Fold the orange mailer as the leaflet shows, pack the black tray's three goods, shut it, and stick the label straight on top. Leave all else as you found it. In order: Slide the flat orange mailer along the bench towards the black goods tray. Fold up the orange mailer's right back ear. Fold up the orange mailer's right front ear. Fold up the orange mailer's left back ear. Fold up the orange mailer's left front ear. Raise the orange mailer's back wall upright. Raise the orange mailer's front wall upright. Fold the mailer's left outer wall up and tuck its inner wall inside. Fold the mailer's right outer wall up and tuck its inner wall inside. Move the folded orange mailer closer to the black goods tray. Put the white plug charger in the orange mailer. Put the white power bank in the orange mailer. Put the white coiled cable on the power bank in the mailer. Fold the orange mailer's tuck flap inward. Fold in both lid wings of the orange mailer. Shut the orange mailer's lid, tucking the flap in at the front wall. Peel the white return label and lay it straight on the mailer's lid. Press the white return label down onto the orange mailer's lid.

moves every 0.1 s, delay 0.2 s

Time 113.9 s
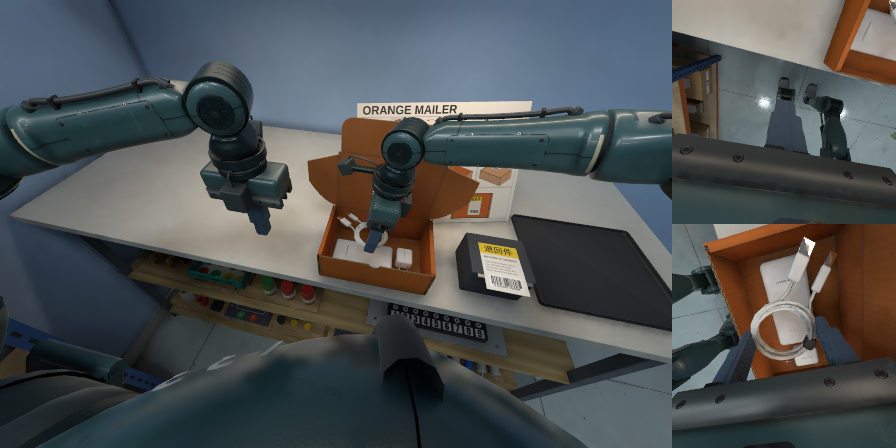C548 R515602334486599503521500598069e584530294 L466583320500600500598500479000e393539306

R501523501
R500516500e497505501
R500510500
R500505500
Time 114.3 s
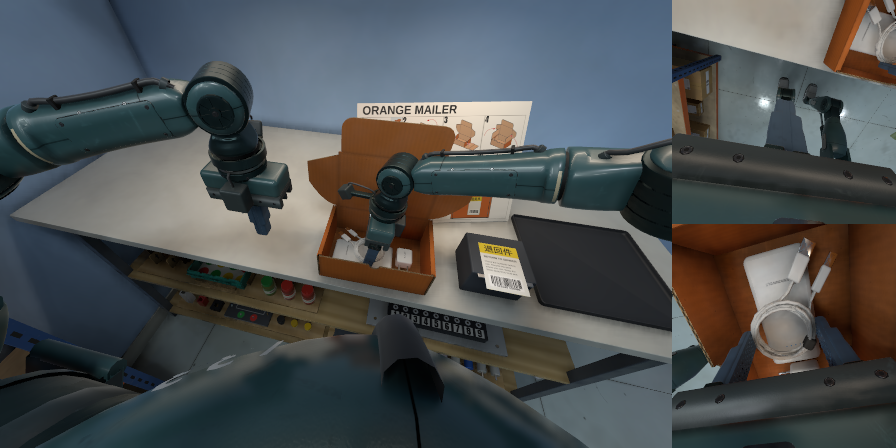C548 R515618335487599503521500598069e583538295 L466583321500600500598500479000e393539306

R501502499500500500514
R501501499
hold
hold
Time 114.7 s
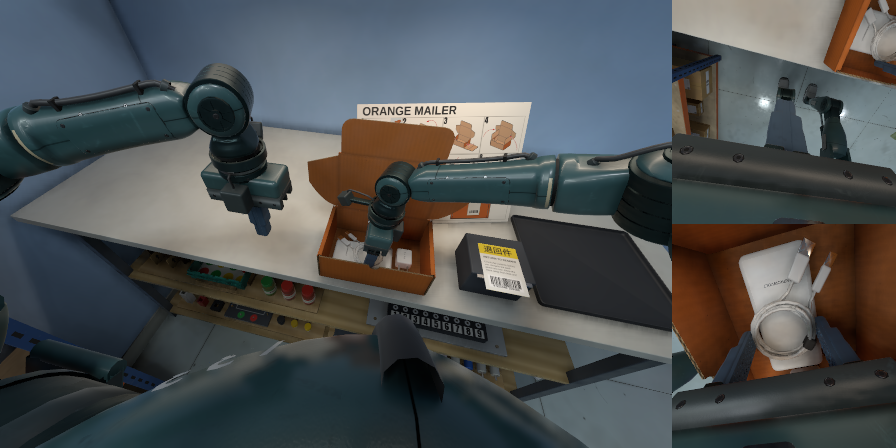C548 R515622335487599504521499598072e582539295 L466583321500600500598500479000e393539306

hold
hold
R500493500
R500485500
R499472499
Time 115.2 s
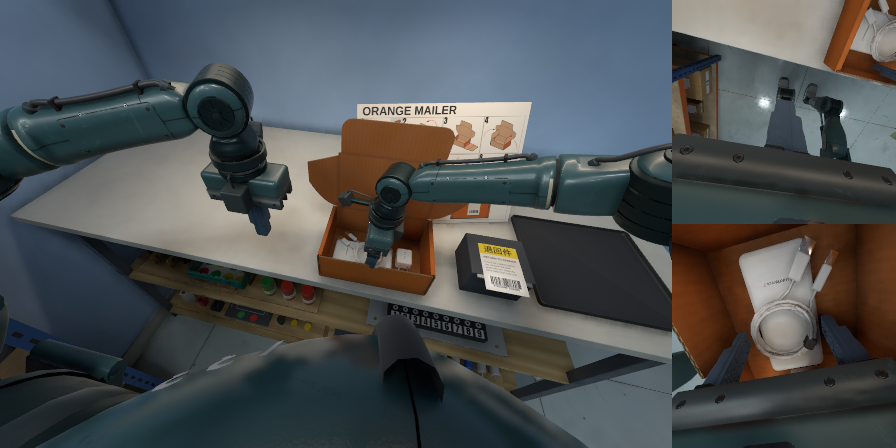C548 R515622335487599503521499598083e582539295 L466583321500600500598500479000e393539306

R499461498 L501498501
R499455497e505474496 L507490508
R501456496499500500460e505474495 L514480516
R513465496499500498460 L521469524
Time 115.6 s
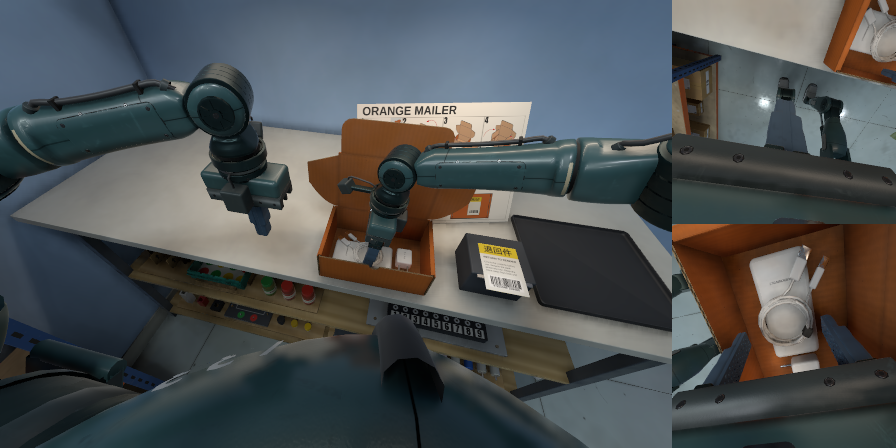C548 R515611335487599503521499598083e584534294 L466583321500600500598500479000e393539306

R528472496499500496460 L525462530
R543472495498500494463 L528460532e534471517
R551468494498500494500 L529460532e535462513
R555466496499500498500 L528459532e536460509
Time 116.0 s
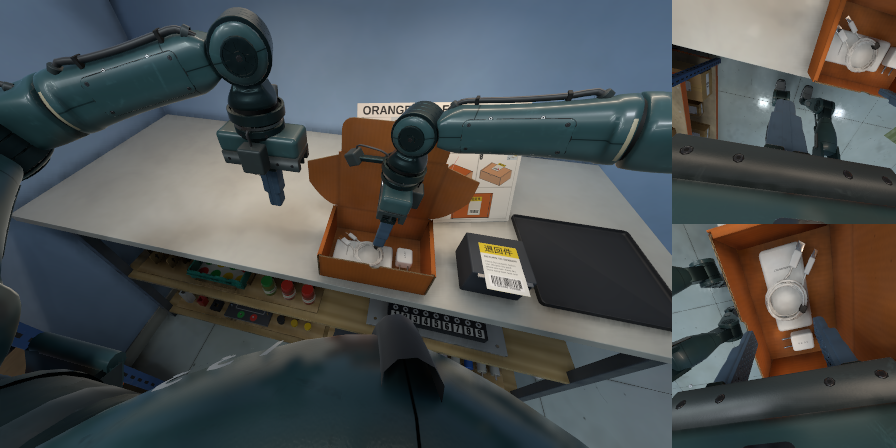C548 R521595333490599503521499598062e589524291 L474571330500600500598500479000e403533313

R555467500501500504500 L529461532e538462506
R553470505503500515500 L535467532e545470506
R549472512505500526500 L541475531e552479506
R545478525507500534500 L547487529
